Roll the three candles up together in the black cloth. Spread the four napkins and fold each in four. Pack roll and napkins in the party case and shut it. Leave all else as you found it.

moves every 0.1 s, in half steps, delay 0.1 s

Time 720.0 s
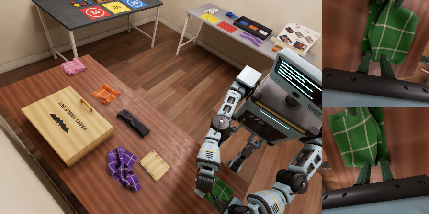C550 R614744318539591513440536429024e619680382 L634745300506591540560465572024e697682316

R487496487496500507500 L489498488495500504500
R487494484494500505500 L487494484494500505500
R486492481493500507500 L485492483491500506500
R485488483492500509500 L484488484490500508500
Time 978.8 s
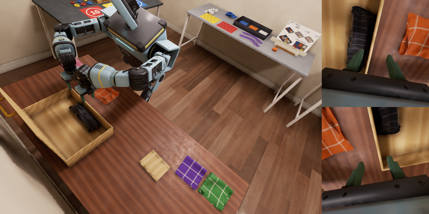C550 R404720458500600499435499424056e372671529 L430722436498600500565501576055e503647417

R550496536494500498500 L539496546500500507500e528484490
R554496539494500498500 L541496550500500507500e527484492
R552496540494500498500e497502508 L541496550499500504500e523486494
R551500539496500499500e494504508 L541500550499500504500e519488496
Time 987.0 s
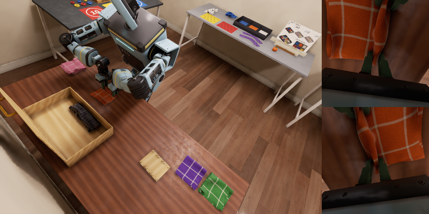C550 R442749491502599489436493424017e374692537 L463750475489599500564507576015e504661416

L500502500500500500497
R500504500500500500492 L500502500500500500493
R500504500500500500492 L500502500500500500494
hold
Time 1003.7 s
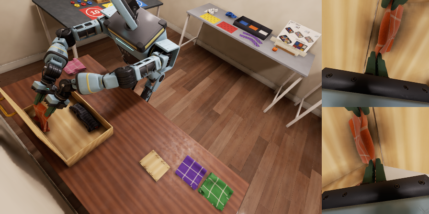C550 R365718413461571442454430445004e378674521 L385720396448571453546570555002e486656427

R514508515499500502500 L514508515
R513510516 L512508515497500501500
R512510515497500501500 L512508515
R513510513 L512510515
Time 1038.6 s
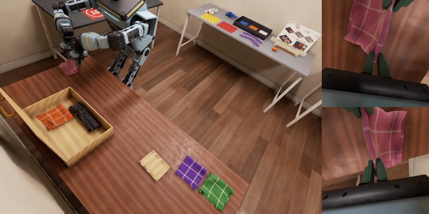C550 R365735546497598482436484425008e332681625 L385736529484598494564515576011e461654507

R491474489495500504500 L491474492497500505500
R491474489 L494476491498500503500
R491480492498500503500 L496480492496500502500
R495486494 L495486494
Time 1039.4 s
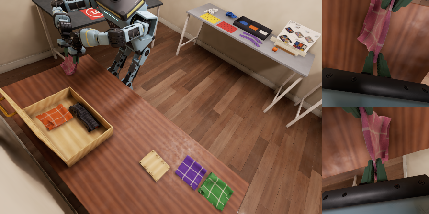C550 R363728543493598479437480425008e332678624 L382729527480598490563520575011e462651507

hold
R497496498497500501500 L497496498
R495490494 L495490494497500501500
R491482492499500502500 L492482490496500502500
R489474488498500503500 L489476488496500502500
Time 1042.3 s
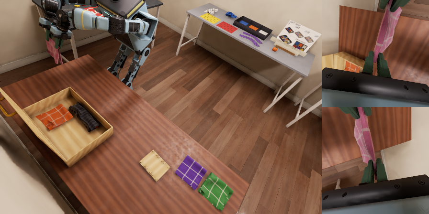C550 R347687525481591463441459430008e335657617 L367689508467591475559541570011e461634512

hold
hold
hold
hold
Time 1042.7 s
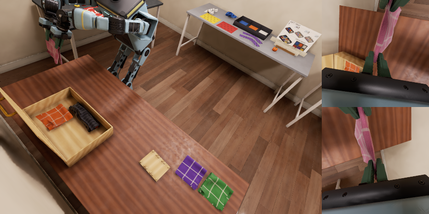C550 R347687525481591463441459430008e335657617 L367689508467591475559541570011e461634512

hold
hold
hold
B501501500
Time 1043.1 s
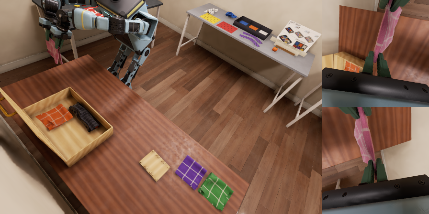C550 R347687525481591463441459430008e335657617 L367689508467591475559541570011e461634512

B502504500
B504508500
B506512500
B508516500
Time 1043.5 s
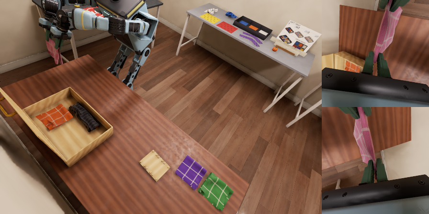C550 R348687523481591463441459430008e336657613 L368689506467591475559541570011e463634509

B510519500
B512522500
B514525499
B515528499
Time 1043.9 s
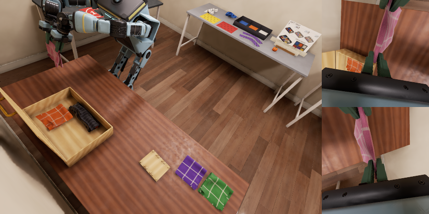C550 R352687514481591463441459430008e340657604 L371689497467591475559541570011e466634499

B516530500
B517532500
B518535500
B519536499
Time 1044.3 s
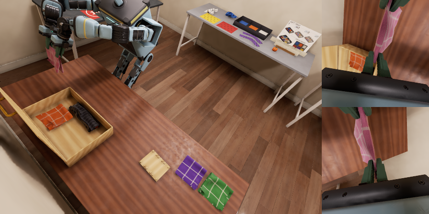C550 R357687502481591463441459430008e344657593 L376689485467591475559541570011e471634489

B520537499
B520538500
B520539500
B520539500
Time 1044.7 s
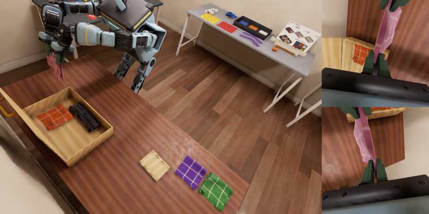C550 R363687485481591463441459430008e351657576 L383689468467591475559541569011e477634472

B521539499
B521538499
B520537499
B518535500
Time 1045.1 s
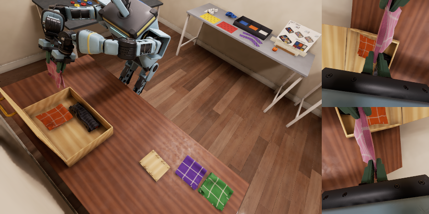C550 R370687467481591463441459430008e358657559 L390689451467591475560541569011e484634454

B517534500
B517532500
B516529500
B514527500
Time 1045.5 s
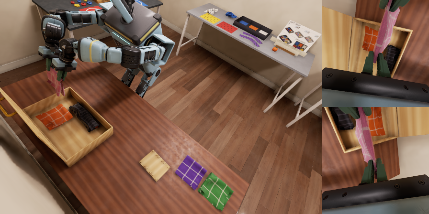C550 R377687452480591463441459430008e364657544 L396689435467591475560541569011e490634439

B512524499
B511521499
B509517500
B507513500
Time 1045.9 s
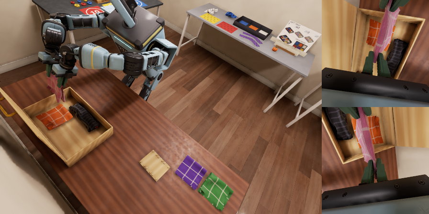C550 R381687440480591463441459431008e369657531 L401689423467591475560541569011e496634425

B506510500
B504507500
hold
hold
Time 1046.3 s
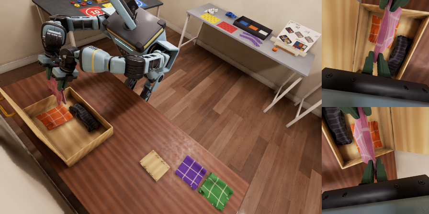C550 R383687436480591463441459431008e371657527 L402689419467591475560541569011e497634422

hold
hold
hold
hold
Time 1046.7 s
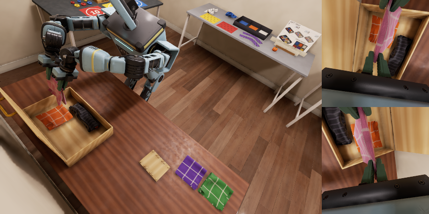C550 R383687436480591463441459431008e371657527 L402689419467591475560541569011e497634422

hold
hold
hold
hold
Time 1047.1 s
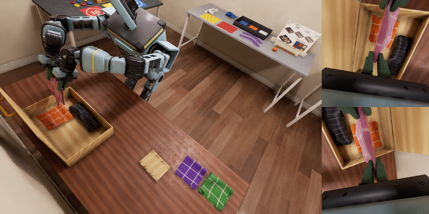C550 R383687436480591463441459431008e371657527 L402689419467591475560541569011e497634422

hold
hold
hold
R498502496 L498502496
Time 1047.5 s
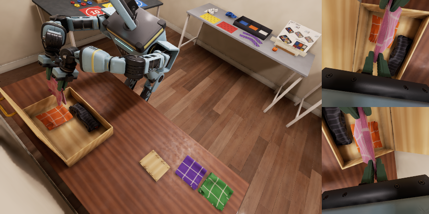C550 R383687436480591463441459431008e371657527 L402689419467591475560541569011e497634422

R493504493499500502500 L493504493499500502500
R489506488498500503500 L489506488496500502500
R486508481495500504500 L486508481496500502500
R482512476495500504500 L482512476495500504500
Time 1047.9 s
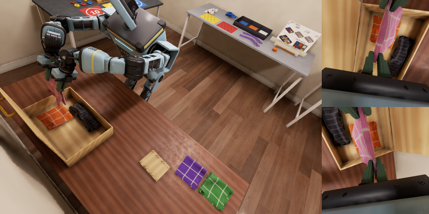C550 R381688434479590462441458431008e371657527 L401689418466590474559542569011e496635422

R477514473495500504500 L477514473494500505500
R477514470494500505500 L477512470494500505500
R477514470494500505500 L479512471494500505500
R476512472494500505500 L479514471494500505500
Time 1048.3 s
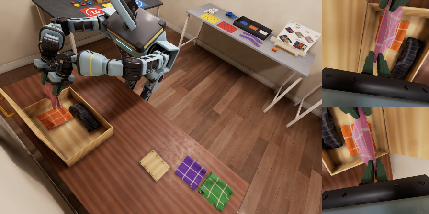C550 R377690428477588459442453433008e372659525 L397692412464588471558546567011e493638423

R479512471494498505500 L477514470494498505500
R477514470494500505500 L476514472494498505500e486512507
R476516472494500505500 L477514473494500505500e486510507
R477514473494500505500 L477514473494500505500e487514505
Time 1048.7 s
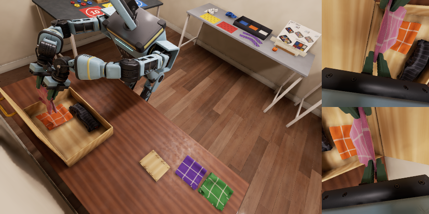C550 R371694421473585455445448435008e375661521 L391695405460585466555552565011e490642424

R481520475494500505500 L479520474494500505500e488516504
R479516474493500507500e505506496 L479518474493500507500e488516504
R480526477493500507500e507510490 L481524475493500507500
R480520477493500507500 L480522477493500507500
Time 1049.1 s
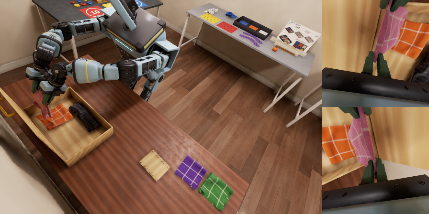C550 R368698416470582451447443437008e376663519 L387699400457582463554557563011e487645425

R481522478494498505500 L480522479493500507500
R484526482494500505500 L484524482494500505500
R487518484494500505500 L486516481495500504500
R491512489495500504500 L490512486496500502500
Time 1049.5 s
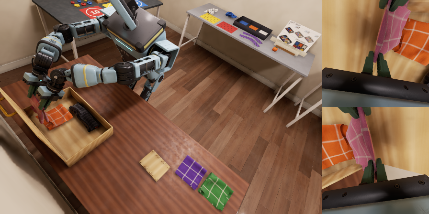C550 R363703411466578447450437440008e378666517 L383705394453578458550563560011e484650426

R493506493 L495508494496500502500
L497504498
hold
hold
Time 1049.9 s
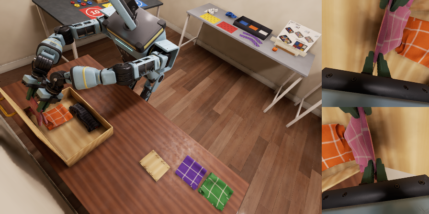C550 R362705409465576446450436442008e379667517 L381706393452576457550564558011e483651427

hold
hold
hold
hold
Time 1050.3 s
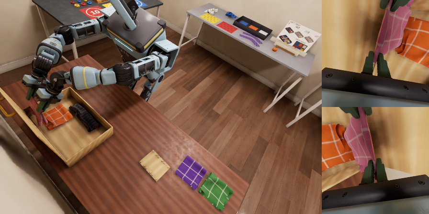C550 R362705409465576446450436442008e379667517 L381706393452576457550564558011e483651427

hold
hold
R499502497 L499502497
R500506493499500502500 L500506493
R501510488 L501510488499500502500
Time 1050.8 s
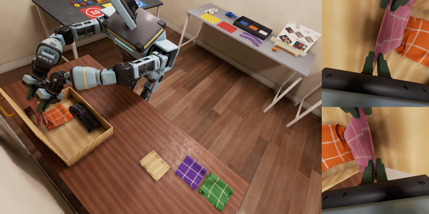C550 R362705409465576445451435442008e379667516 L381707392452576457550564558011e483652427

R500510486497500501500 L500512486498500503500
R501512484496500502500 L500512486
R500512486 L500512486499500502500
R501514488498498503500 L501514488498498503500
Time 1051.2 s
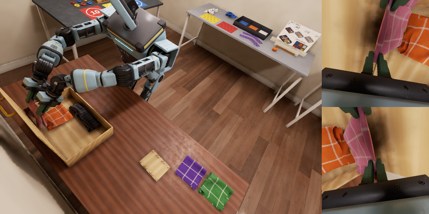C550 R362708406464575444451434443008e382669514 L381709389451575456549566557011e483654426

R500514490 L500514490
R499516494499500502500 L499516494499500502500
R498516496 L498518496
R500518500497500501500 L500518500497500501500
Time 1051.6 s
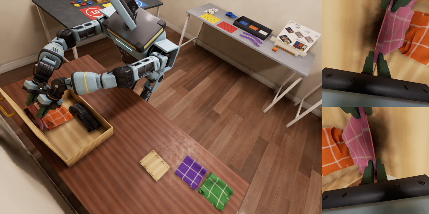C550 R362711404463574443452433443008e383671513 L381713388450574455547567557011e483657426

R502516504 L502514504
R504510508499500502500 L507510507499500502500
R509506511499500502500 L510508510
R513506513 L513504513499500502500
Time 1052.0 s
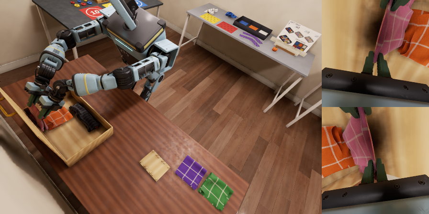C550 R363713405463572442453431444008e381673515 L382715389449573454547568556011e485657425

R514504515 L512504515
R512504515 L512504515
R512506515499500502500 L512506515
R513508513 L513506513497500501500e509490494
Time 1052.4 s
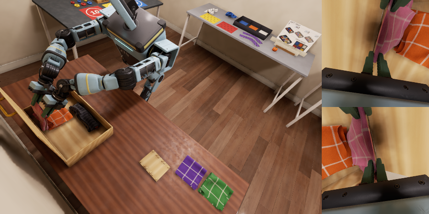C550 R365714408462572442453431445008e379673517 L385716392449572453546569556011e487656424

R513506513 L513506513e508486496
R513506513499500502500 L511504512499500502500
R512508515 L511506512
R511508512497500501500 L512508515499500502500
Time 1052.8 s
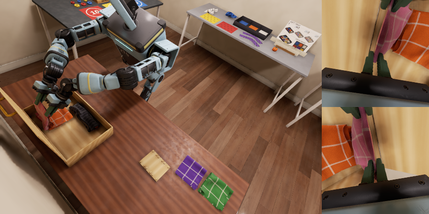C550 R368716411461571441454430446008e377675520 L387717395448571452546570555011e489654422

R511506512 L512508515
R513508513499500502500e492498512 L511508512499500502500
R513508513499500502500 L511506512
R510504510 L509506511497500501500
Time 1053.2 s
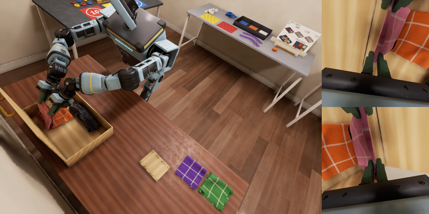C550 R371717414460569440455428447008e375676523 L390719398447570452545571554011e491653421

R504504508 L507504507
R502502504 L503502502
hold
hold
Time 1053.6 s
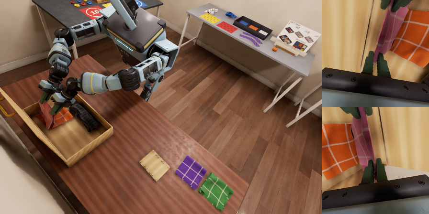C550 R371718415461569440455428447008e374676524 L391719399447569451545572553011e492653420

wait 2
R501502503 L502502504
R504506505 L505506506501500498500
R508512510501500498500 L507510507
R511514512 L509512511504500498500
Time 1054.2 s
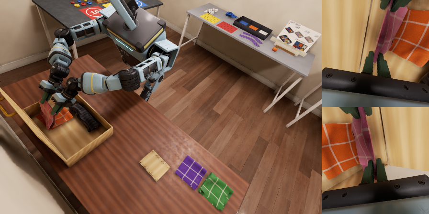C550 R372719417461570440454429447008e374677524 L392720400448570451545571554011e492653420

R511512512504500498500 L511514512
R511512512 L511514512504502498500
R511514512 L511514512
R511516512504500498500 L511514512502500497500
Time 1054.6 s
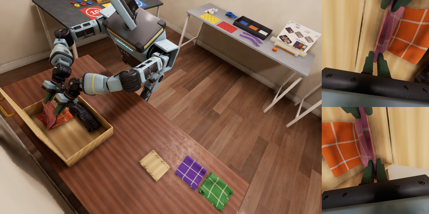C550 R375722419462571441454430446008e373678526 L394723403448572454546569555011e494654419

R508514513505500496500 L509516511502500497500
R509514511505498496500 L509516511505500496500
R509518511506500495500 L509518511506500495500
R508520510507500493500 L508518510507500493500
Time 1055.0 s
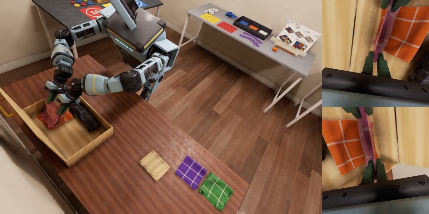C550 R376725422464574443453433443008e373679526 L396726405450574455548567557011e494655419

R508520510507500493500 L508520510507500493500
R506518509507500493500 L508518510509500494500
R509518508509500494500 L509518508509500494500e496498502
R509518508509500494500 L507518507507500493500e495498504
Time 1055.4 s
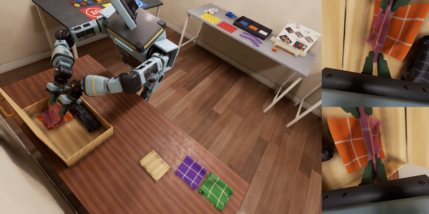C550 R378729424468580448449440439008e374680526 L398731407454580461552560561011e493656419

R506516509506500495500 L505516506506500495500
R504512505505500496500 L504512505505500496500
L502506504
R502502501
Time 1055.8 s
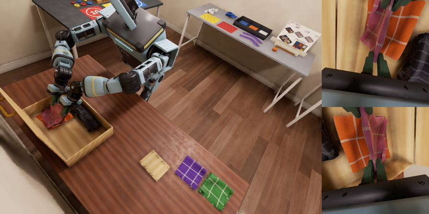C550 R379732425470582452447444437008e374681526 L399734408457582463554556563011e493657419

hold
hold
hold
R500502500501500498500 L502502501501500498500
R503506502503500495500 L503506502505500496500
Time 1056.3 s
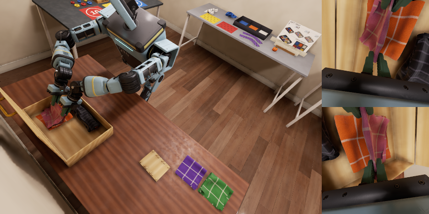C550 R379732425470582452447444436008e374681526 L399734409457583463554556563011e493657419

R504508505506500495500 L504508505506500495500
R505510506506500495500 L505510506506500495500
R505510506506500495500 L505510506506500495500
R507510507507502493500 L505510506507500493500
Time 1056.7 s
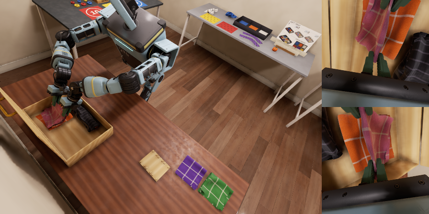C550 R380734426474585455445449434008e374681526 L400736410460586467556551565011e492658420

R505510506507502493500 L504510508507500493500
R505510506507500493500 L504512508509500494500
R505510506509500494500 L507512507509500494500
R505510506509500494500 L507510507507500493500
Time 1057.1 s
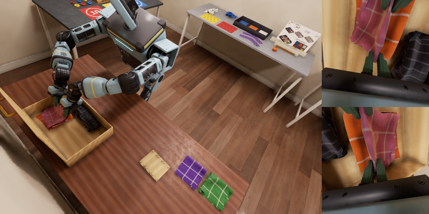C550 R382736428478589460442455432008e375682525 L401738411465589473558544568011e492659420

R505510506507500493500 L507510504507500493500
R506510509507500493500 L505510506507500493500
R506508509507500493500 L505510506506500495500
R505508506506500495500 L505508506506500495500
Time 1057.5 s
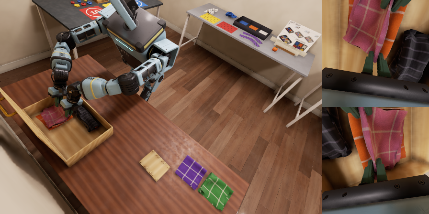C550 R383739429483592466440463429008e376682524 L402740413469592477560537571011e491661420

R503506502 L505506503
R502504501503500499500
hold
hold
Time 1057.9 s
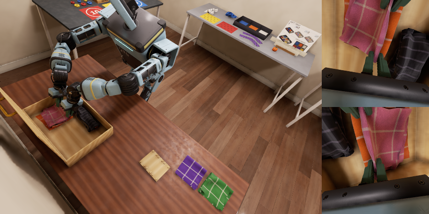C550 R384740430485594468439466428008e377683523 L403741413471594479561534571011e491662420

R500500500500500500522 L500500500501500498519
hold
L499500502
R499500502
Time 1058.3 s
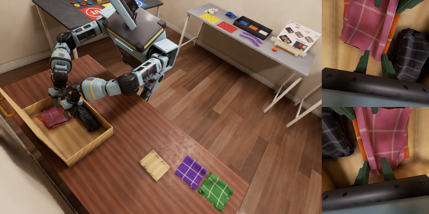C550 R384740430485594468439466428030e377683523 L403741414472594480561534572030e491662420

hold
hold
R502498501 L502498501
R503498502 L503498502
R502496504 L503496502500498500500
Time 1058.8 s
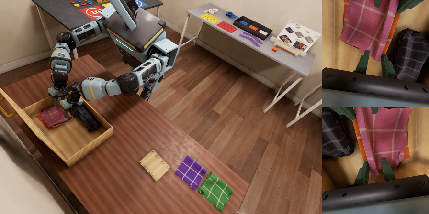C550 R384739430485594468439466428030e376683523 L403741414472594480561534572030e491662420

R502498504 L502498504
R503498502 L502498504
R503498502
L502498501
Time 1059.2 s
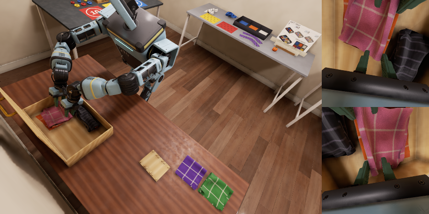C550 R384739431485594468439466428030e376683524 L404740415472594480561534572030e491661420

R501498503
L502498501
hold
hold
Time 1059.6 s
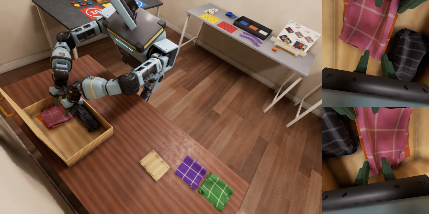C550 R385739431485594468439466428030e376682524 L404740415472594480561534572030e492661420

R502494501 L501496503
R503488502 L502488504502500501500
R507478504e494482501 L504478505e508480496
R507470507 L507470507
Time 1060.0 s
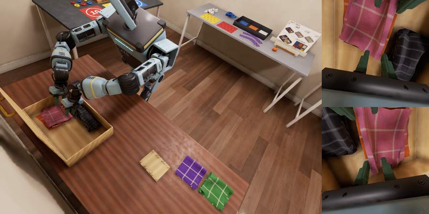C550 R385737432485594468439466428030e375681525 L405738415472594480560533572030e493659419

R507460507 L508460510
R507456507501500498500 L508456510
R507452507 L507452507501502498500
R507452507504500498500 L507454507
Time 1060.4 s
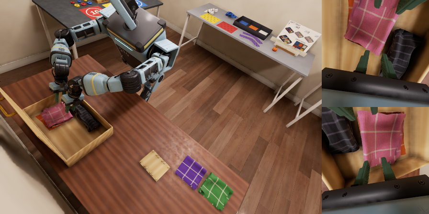C550 R386729433485594468439466428030e374677525 L406731417471594480560534572030e494655419

R505452506 L505452506503500499500
R507454507 L505454506e504470501
R505458506501502498500 L505458506501500498500
R505464506 L505464506501500498500
